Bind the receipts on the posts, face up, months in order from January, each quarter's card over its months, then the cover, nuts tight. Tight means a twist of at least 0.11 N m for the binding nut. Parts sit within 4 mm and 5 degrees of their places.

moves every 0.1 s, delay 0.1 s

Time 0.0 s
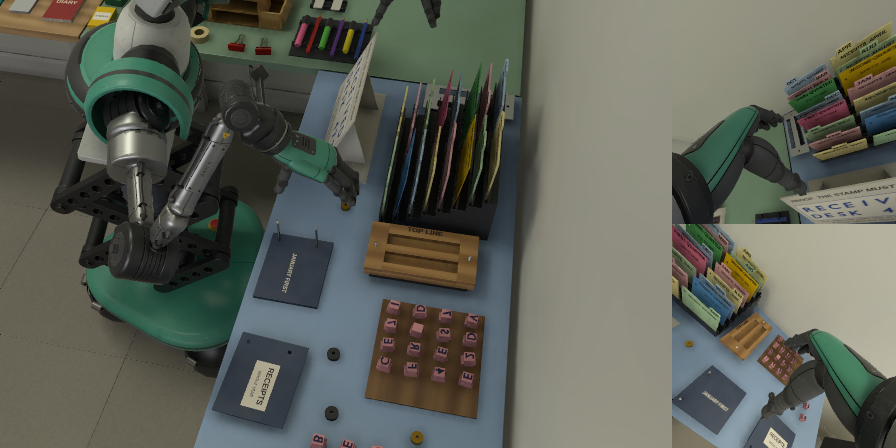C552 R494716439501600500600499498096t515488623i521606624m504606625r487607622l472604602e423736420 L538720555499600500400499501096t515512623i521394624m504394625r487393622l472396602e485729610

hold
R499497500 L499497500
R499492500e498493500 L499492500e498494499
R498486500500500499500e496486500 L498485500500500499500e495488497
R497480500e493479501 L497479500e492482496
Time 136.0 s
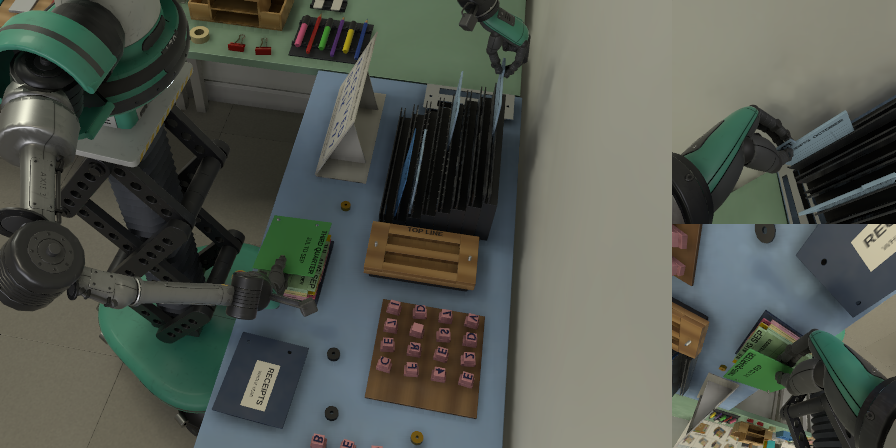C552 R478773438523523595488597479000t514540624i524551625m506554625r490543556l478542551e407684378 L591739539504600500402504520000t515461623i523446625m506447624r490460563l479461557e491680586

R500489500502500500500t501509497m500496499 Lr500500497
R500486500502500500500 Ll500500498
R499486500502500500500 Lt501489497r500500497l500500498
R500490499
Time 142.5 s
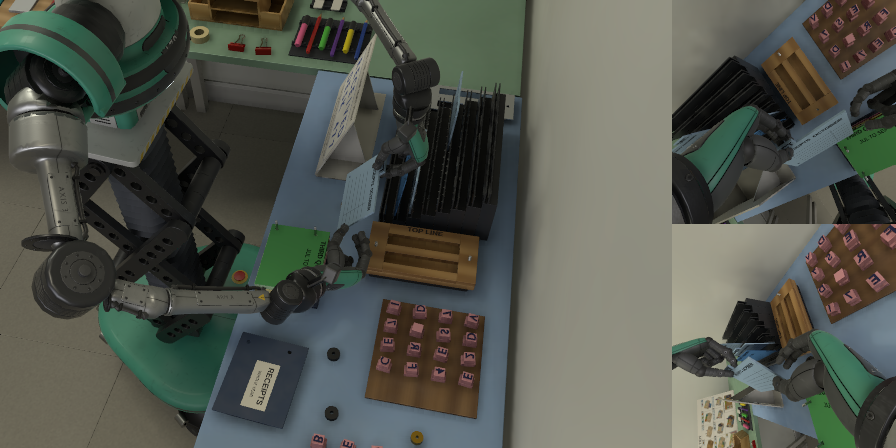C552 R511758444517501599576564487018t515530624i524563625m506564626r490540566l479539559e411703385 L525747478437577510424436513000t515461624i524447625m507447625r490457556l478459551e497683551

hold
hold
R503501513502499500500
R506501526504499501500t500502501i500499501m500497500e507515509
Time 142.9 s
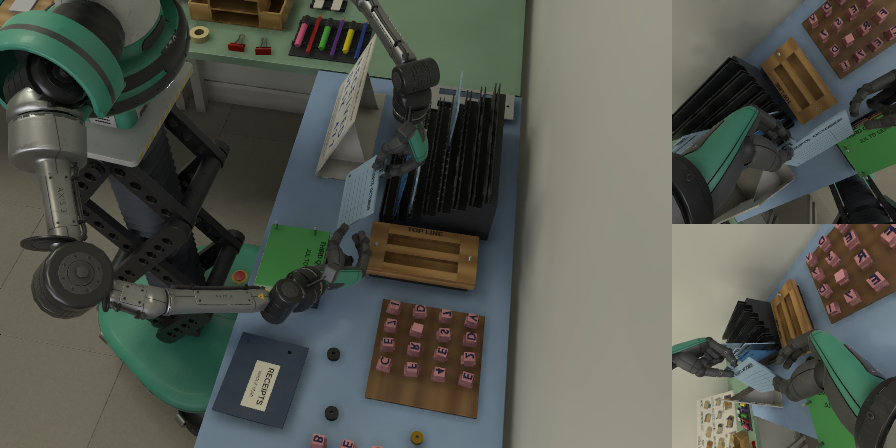C552 R511758445517501599576564487018t515530624i524563625m506564626r490540566l479539559e412704386 L525747478437577510424436513000t515461624i524447625m507447625r490457556l478459551e497682552

R506500530t500504501i500497501m500494500
R504499524t500505500i500496500
R502498514t500506500i500493500m500494500
Rt500506500i500494500m500494500
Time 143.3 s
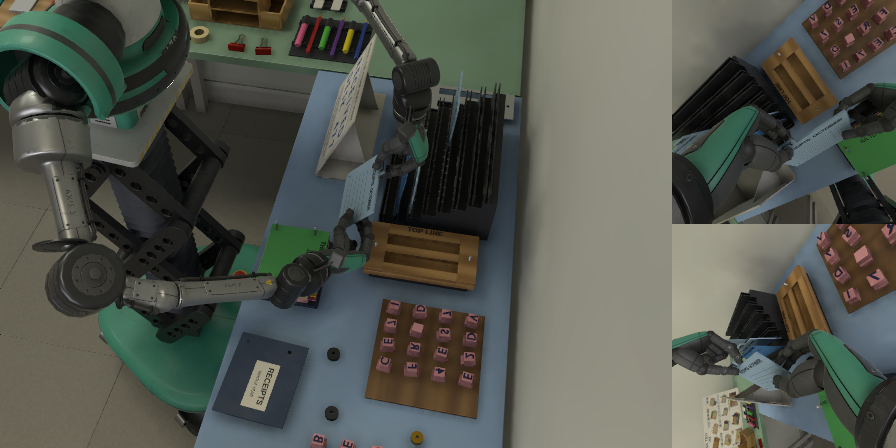C552 R513758456516497599575565490010t515534625i524560626m506558626r490540566l479539559e414708388 L525747478437577510424436513000t515461624i524447625m507447625r490457556l478459551e497682552

R500500501t500505500i500494500m500494500
Rt500506499i499494499m500495499
Rt500505498i499497499m500497498
Rt501510496i499497498m499496497r500500498l500500498
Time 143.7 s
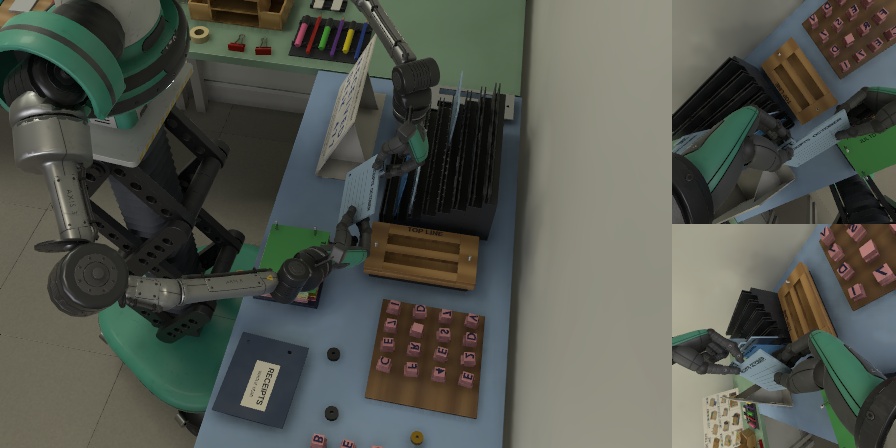C552 R513759456516497599575565490001t515538625i524553626m507553626r490540566l479539559e414708388 L525747478437577510424436513000t515461624i524447625m507447625r490457556l478459551e497682552

Rt502515494i499495497m499494496r500500497
Rt502514495r500500497l501500497
Rt501513496r500500497 Lt500492497i499504498m499504498
Ri498494498r500500497l501501498 Lt500497499i500501499m500501499
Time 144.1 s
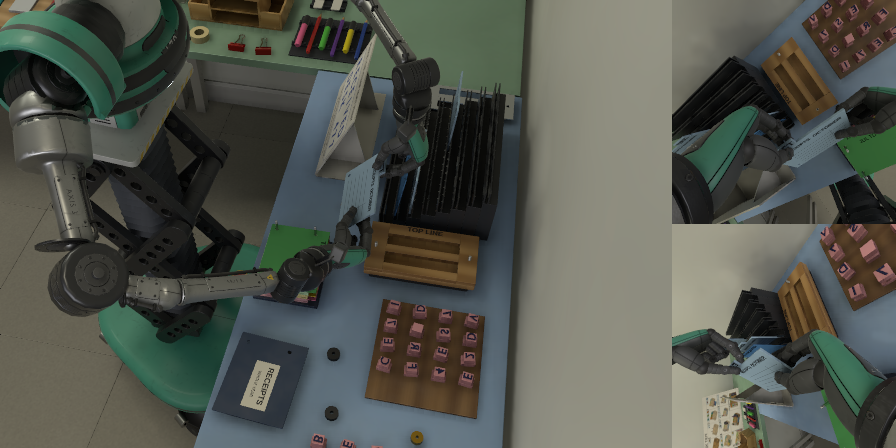C552 R513759456516497599575565490000t515539624i524554625m506554625r490540563l479539557e414708388 L525747478437577510424436513000t515461624i524446625m506447625r490457556l478459551e497682552

Rr500500497l500500498 Lt500501500i500499500m500499500
Lt500501500i500499500m500498500
Rr500501497l500500498 Lt500502500i500498500m500498500
Lt500502500i500498500m500498500
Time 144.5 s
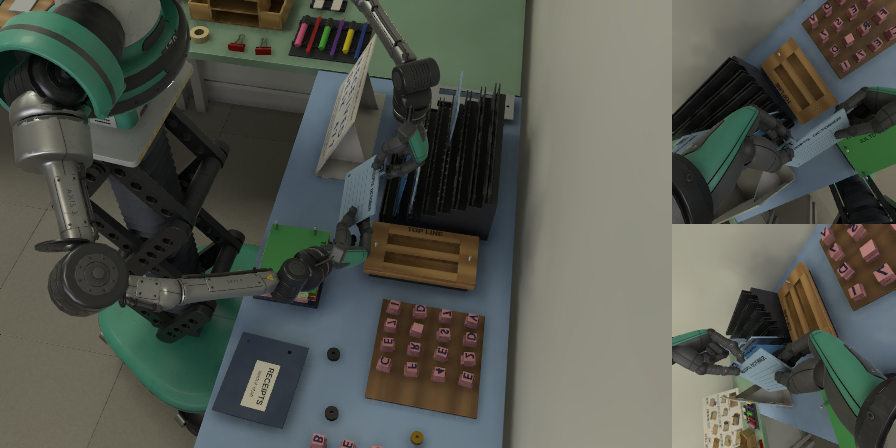C552 R513759456516497599575565490000t515539624i524554625m506554625r490540559l479539554e414708388 L525747478437577510424436513003t515463624i524444625m506445625r490457556l478459551e497682552

Lt500505500i500494500m500493500r500501501l500501501
Rr500501498l500501498 Lt500504500r500500503
Lr500502506l501502505
Lr500501503l501501504
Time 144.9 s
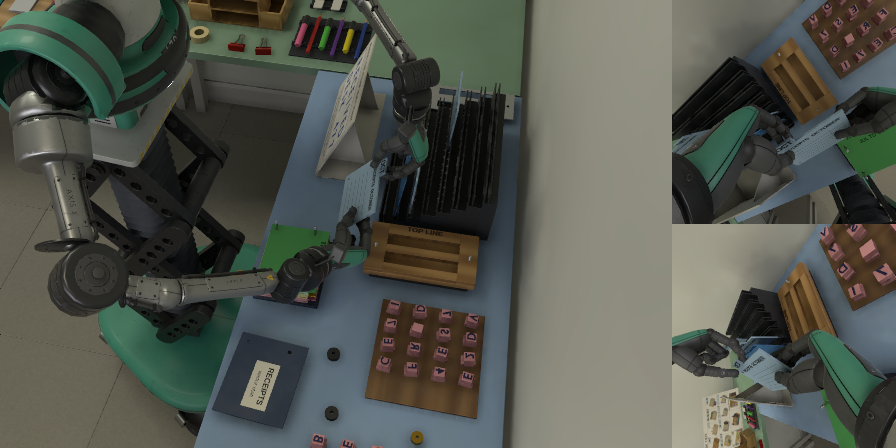C552 R513759456516497599575565490000t515539624i524554625m506554625r490541557l479541552e414708388 L525747478437577510424436513014t515468624i524439625m506438625r490458559l478460553e497682552

Rr499501499l500501499 L501498500r500503504
L507491499r500502503l500500502
R498500500 L514483499500500498500r500501503
R492504498500500503500 L519483504499500493500r500500502l500500502
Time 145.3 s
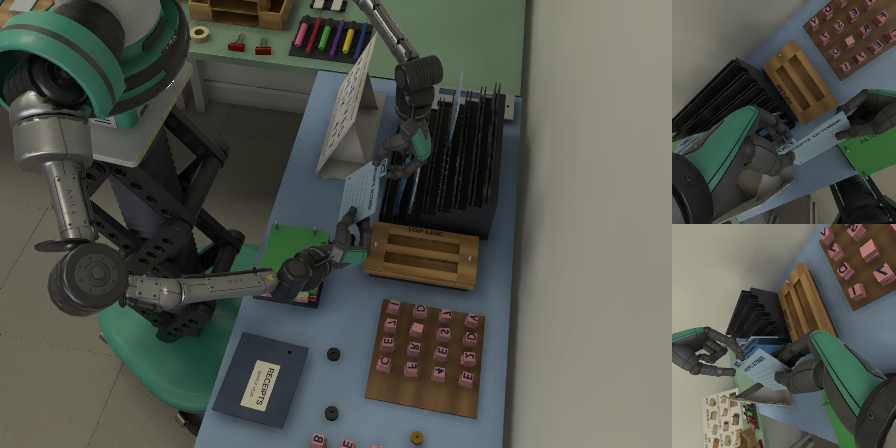C552 R513759456516497599575565490000t515539624i524554625m506554625r490542556l478541551e414708388 L528743477438577510424437513014t515468624i524438625m506438625r490461564l478461557e497681550

R485508496500500506500 L519489511498500486500e502488520
R479507493500501511500 L516496516497501482500r500499502l500500502e502490530
R476503491500501515500 L513499517496501482500e500493532
R476500487500501517500 L511501517496501482500
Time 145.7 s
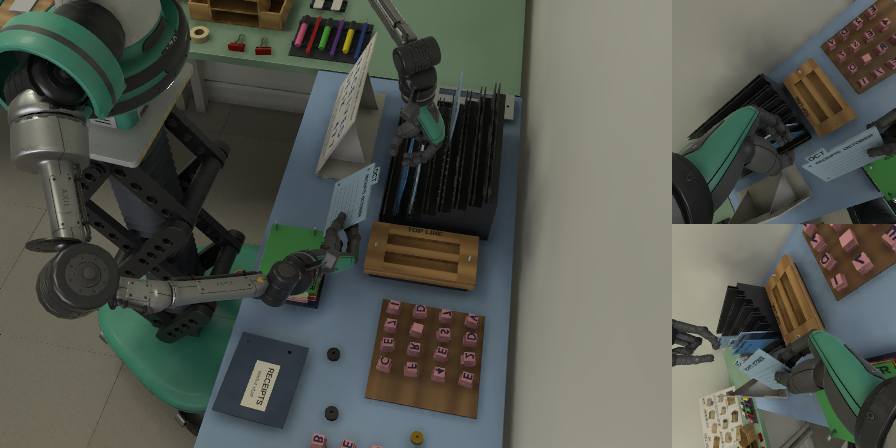C552 R505761454517500598565575489000t515539624i524554625m506554625r490542556l478541551e411702385 L535741483456590508412456516014t515468624i524438625m506438625r490460566l478461559e497677560

R477498486499501517500 L511502517497501482500l501500501
R477498486499501518500 L511506516497501482500
R477496486499501518500 L511507516496500482500
R478496486500501518500 L511510517496500482500
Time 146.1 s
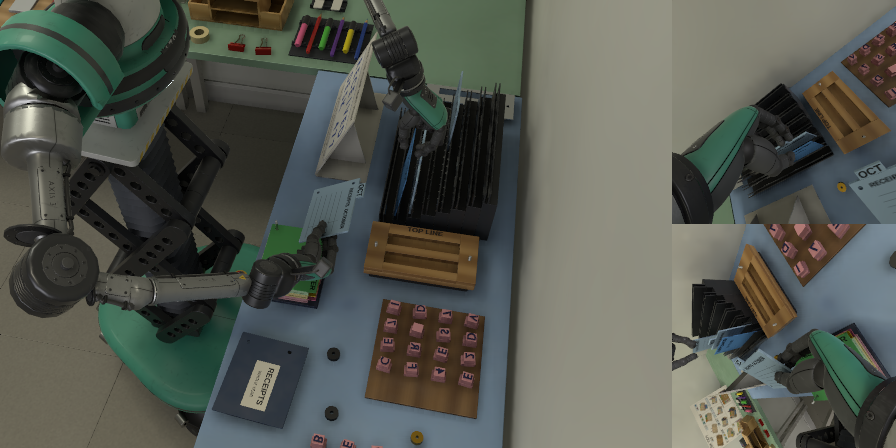C552 R496761448520505598544589487000t515539624i524554625m506553625r490542556l478541551e407692380 L541743489481598503404481518014t515468624i524438625m506438625r490459566l479461560e496677572

R478497486500500517500 L510512516497501482500
R478499486500500517500 L508513513497501485500
R478501486499500518500 L506511510498501489500e496502513
R477507487499500518500 L504507506499500494500e498501506
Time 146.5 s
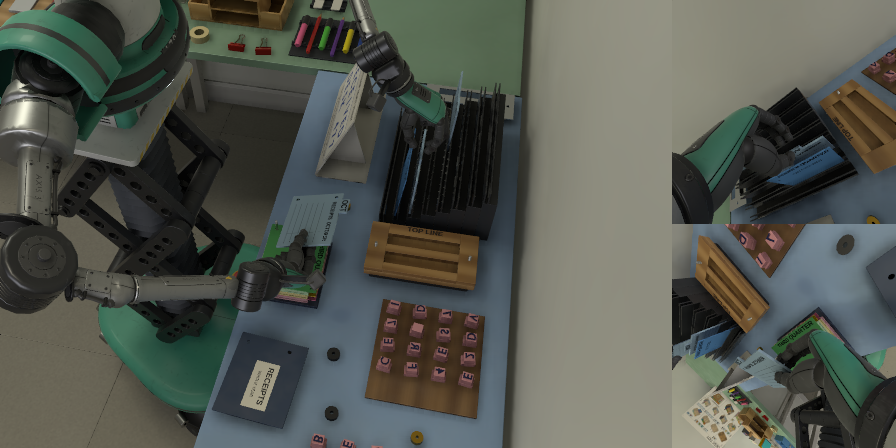C552 R487760442520510598520597486000t515539624i524554625m506553625r490542556l478541551e403686378 L546748495502600499402502520014t515468624i524438625m506438625r490459566l479461560e494679579

R478512487500501517500 L503503502500500497500
R481515489500501514500
R485514492500500510500
R492509496500499506500
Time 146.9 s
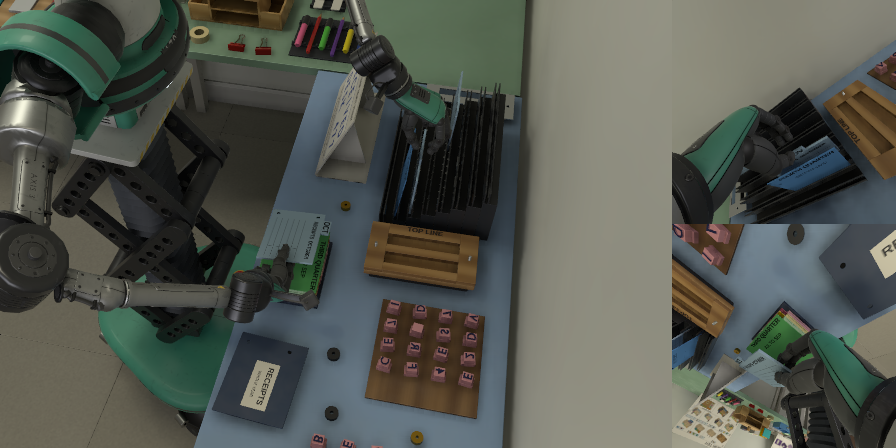C552 R478766437519514597500599486000t515539625i524554625m506553625r490542556l478541551e402685378 L547749495505600499402505520014t515468624i524438625m506438625r490459566l479461560e494680580

R497504499500500503500
hold
hold
hold
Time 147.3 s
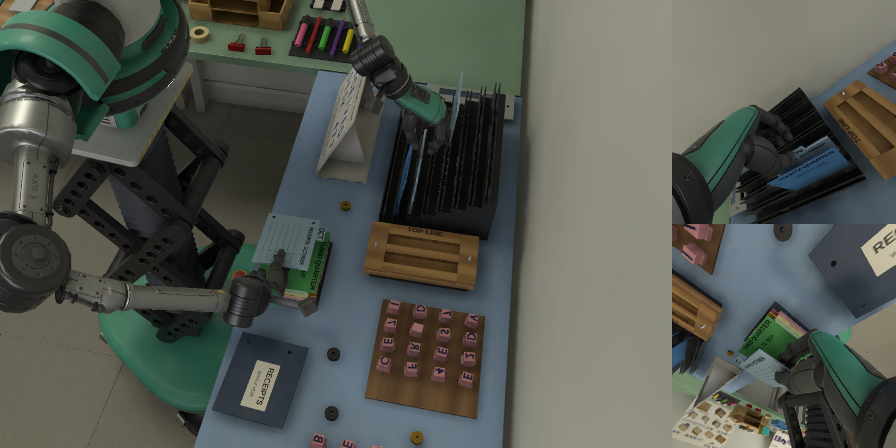C552 R478767437518514597497599486000t515539625i524554625m506553625r490542556l478541551e402685378 L547749495505600499402505520014t515468624i524438625m506438625r490459566l479461560e494680580

hold
R500503499502502497500 L500505500500500501500
R500507499504503495500 L500510500
R499508499504502496500 L500512500500500501500
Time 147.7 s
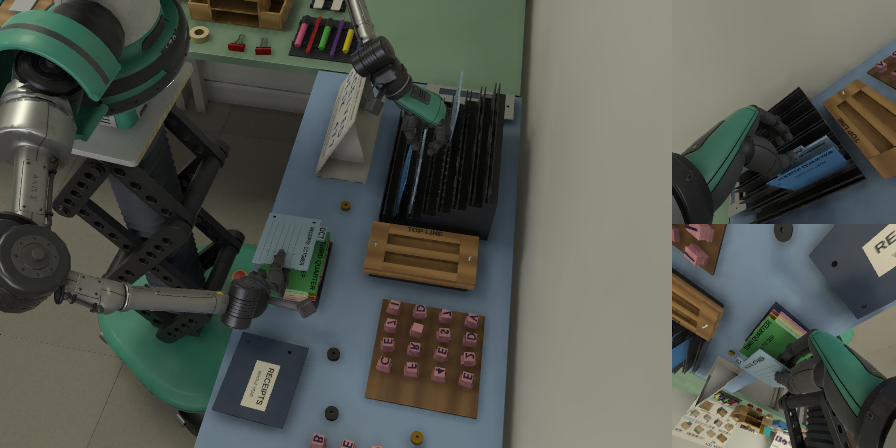C552 R478768437521511597500599489000t515539625i524554625m506553625r490542556l478541551e402686378 L547751495504600499402504520014t515468624i524438625m506438625r490459566l479461560e494680579

R500506500 L500512500t500498500i500503500m500502500
R500505501500501500500 L497514501t500496500i500505500m500504500
R500504501498501500500 L495515501i500505500m500504500
R499502502494500501500 L496510501t500497500i500506500m500505500
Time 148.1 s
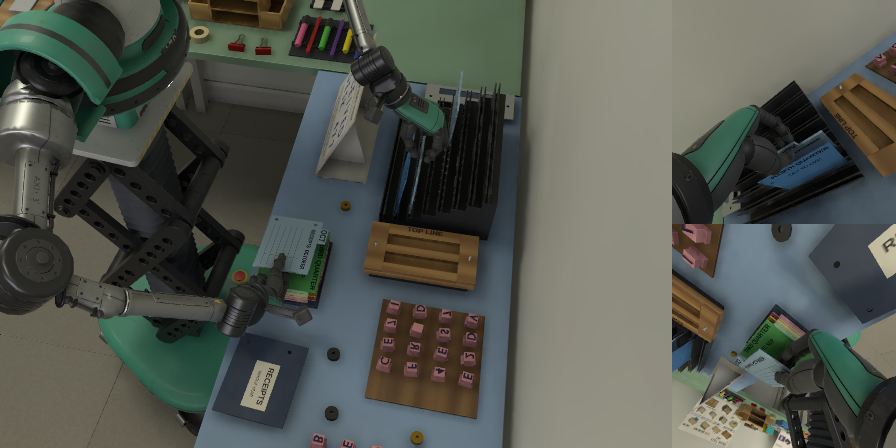C552 R478771437522510597502599489000t515539625i524554625m506553625r490542556l478541551e402688379 L546757495504600499402504520007t515465624i524443626m506441625r490459566l479461560e493683579

R500500502492500501500 L498505501t500497500i500506500m500505500
R501499501494500501500 L499501501t500497500i499506499m500505500
Lt500501500i499503499m500505500
Lt500497499m500501499
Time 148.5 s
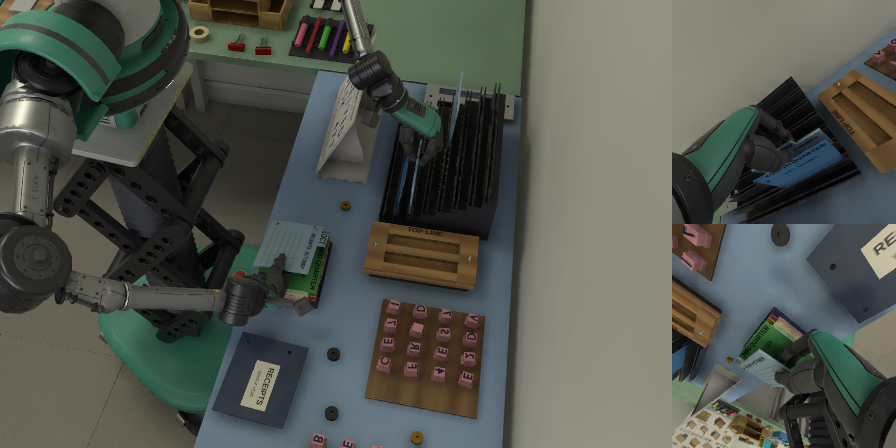C552 R478771437522518596500598481000t515539625i524554625m506553625r490542556l478541551e402686378 L545758496504600499402504520001t515464624i524448626m506447625r490459566l479461560e493684579

Lt501491497i499504499m500501498r500500497l500500498
R500500500t500510497i499496499m500496499r500501500 L500498500t501486495i499505498m500503497
R499502500499500500500t500503499i500499500m500499500r500501500 L500491500t501488496i498506498r500500497l501500497
R499504501t500499500i500501500m500501500r500499500 L500480500i498507497m499505498r500500497e501489503
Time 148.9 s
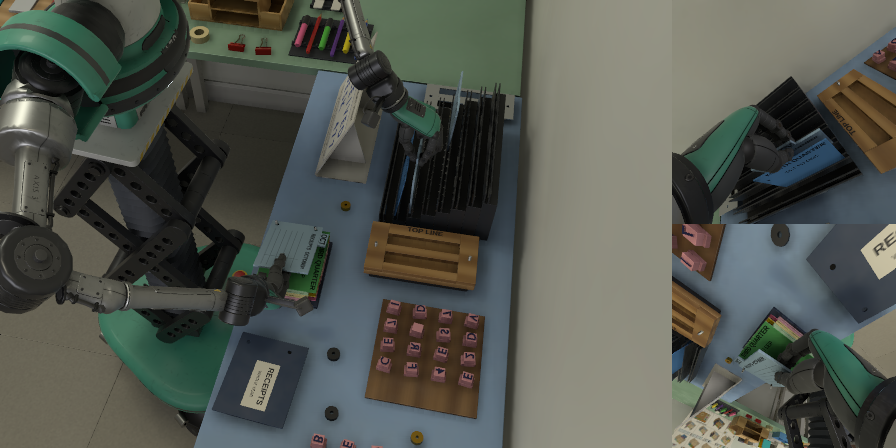C552 R478772437521519596500598481000t515539625i524555626m507554626r490543556l478542551e402686378 L545757496504600499402504520000t515462624i524447626m507447624r490460563l479461557e493684579

Rt500499500r500499500 L499466500l501500498e501482505
R499501499t500499500i500502500m500502500 L498455500r500500497l500500498e500479507
R498499491t500498500i500503500m500503500 L499448500m500504498l500500498e499478507
R497498484t500495500i500506500m500506500r500500501l500499501 L499447500i499506498r500500497l500500498e499478505
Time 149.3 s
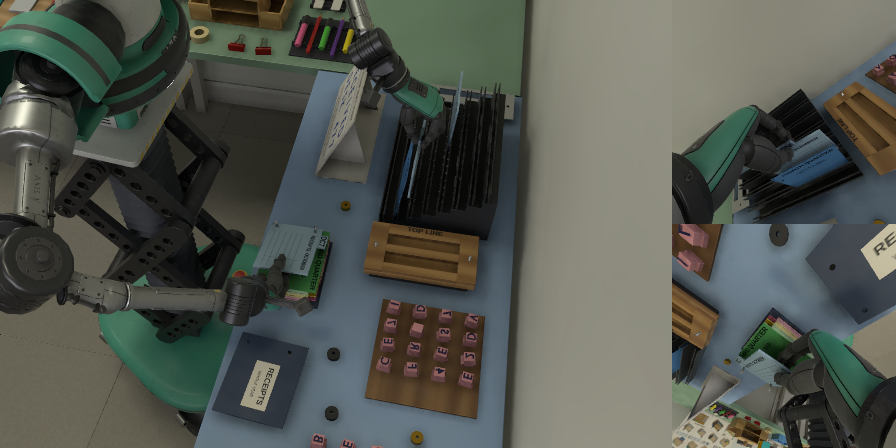C552 R478772436521519596500598481005t515537625i524557626m506556626r490542556l478541551e402686378 L545740496504600499402504520000t515462624i524448625m506447625r491460560l479461555e493676582

R496492478t500493500i500507500m500507500r500498503 L497448497501500502500e500478501
R497486479500500499500r500499506l501498505 L494453493501500505500r499499497l500499498e501479496
R507481490500499493500i500503500m500503500r500499504l501499504 L491468486502499511500e505484483
R518480503500498486500r500500503 L487483479503499515500
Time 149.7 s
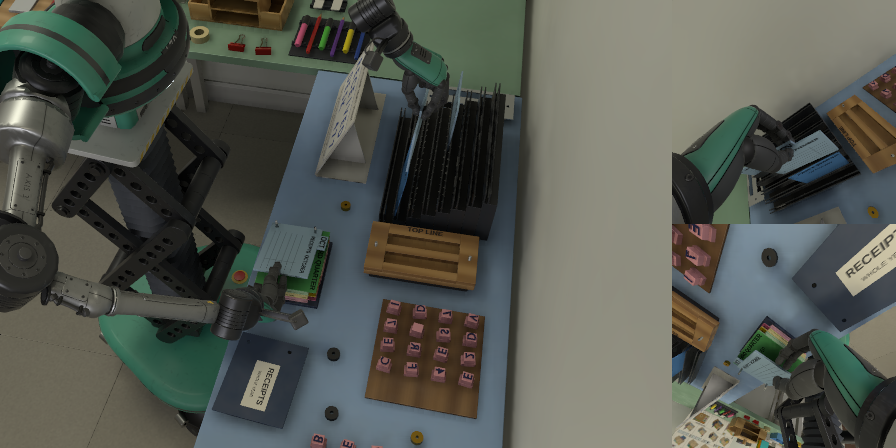C552 R477767429522518596504598480019t515530625i524564626m506563626r490540561l479539555e398684378 L542722493497600500402497519000t515462624i524448625m507447625r490459557l479460552e494667580

R524484511501497483500r500500502l500501503 L484498475504500518500r500499499l500499499
R526486512501497482500r500500502l500500503 L484504475503500518500
R526489512501497482500r500500502l500500502 L485510475503499518500
R525490512500498482500r500500502l500500502 L484514475503499518500r500498499
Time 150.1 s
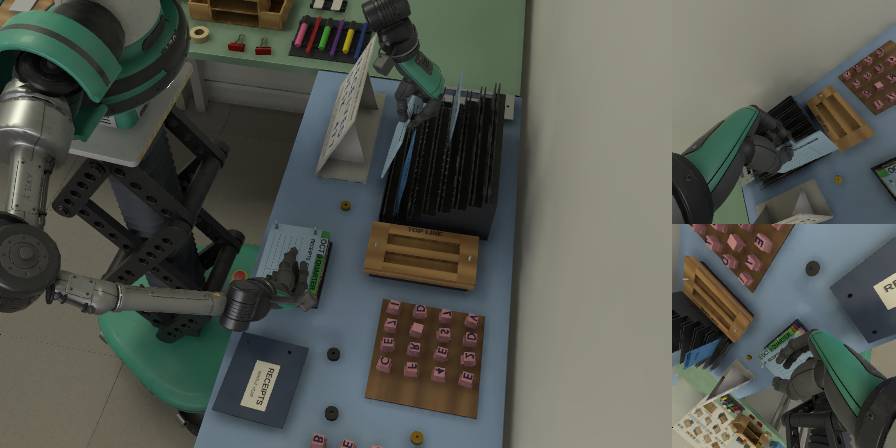C552 R488761434521512597529594482019t515530625i524564626m507564626r490540564l478540558e400686378 L535723483471596505406471518000t515462624i524448625m507447625r490458556l478459551e497668567

R525492512500498482500r500500502 L483522474503499518500
R525494512501498482500r500500502l501500501 L484529475503499517500
R525497512501498482500l501499501e513514505 L485538477503499516500
R525498512501498482500 L487542479503500515500
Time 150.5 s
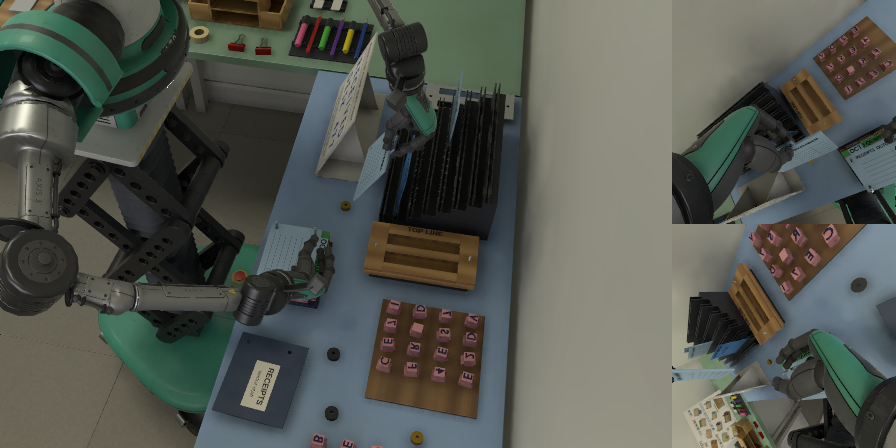C552 R498759439520507598553583484019t515530625i524564626m507564626r490540566l479539560e405691380 L527734473448585508416448515000t515462624i524448625m507447625r490457556l478459551e497675551

R525499512501498482500 L489538483502500512500
R524500512501499482500 L491529487501499508500
R520500510500499485500 L495516493501499504500
R515500508500499489500 L498506497
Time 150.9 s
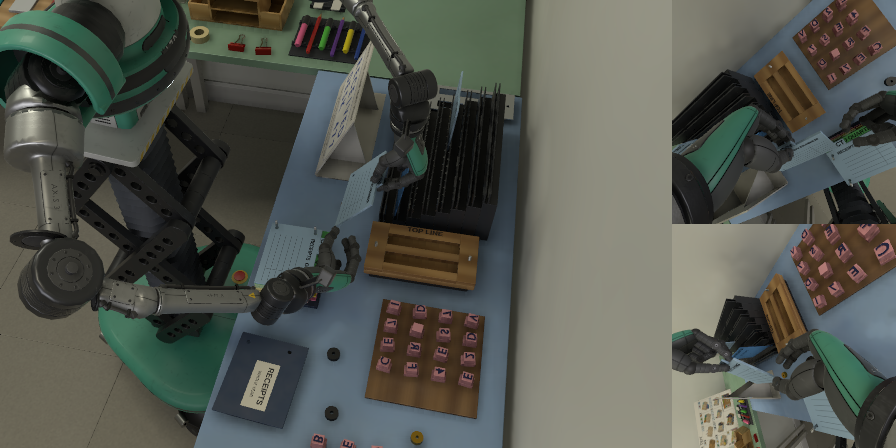C552 R508758443517502598572568486019t515530625i524564626m507564626r490540566l479539560e410700384 L523746467437577510424436513000t515462624i524448625m507447625r490457556l478459551e495682541

R509500504500499493500e502515507 L500500500500500500500
R504500502e498511504
hold
hold
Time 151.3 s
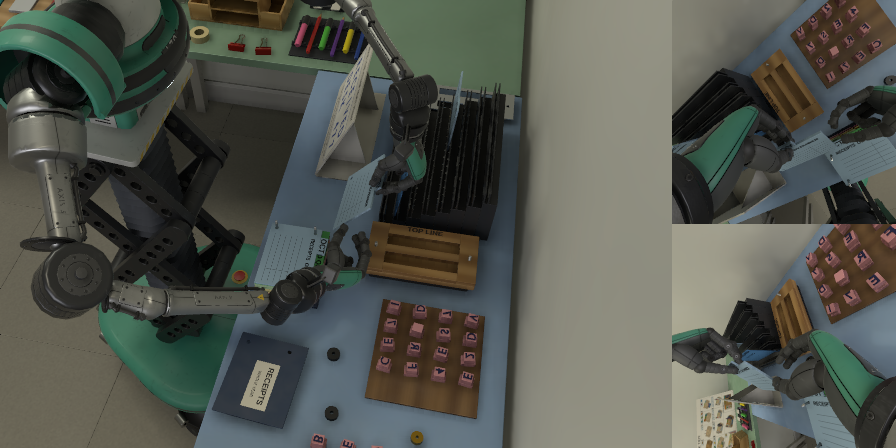C552 R510758444516501599576564487019t515530625i524564626m507564626r490540566l479539560e410704385 L523747467437577510424436513000t515462624i524448625m507447625r490457556l478459551e495683541

hold
L500500500
R500499502500501500500
R499497507497503501500
R498494513495505502500e496492496
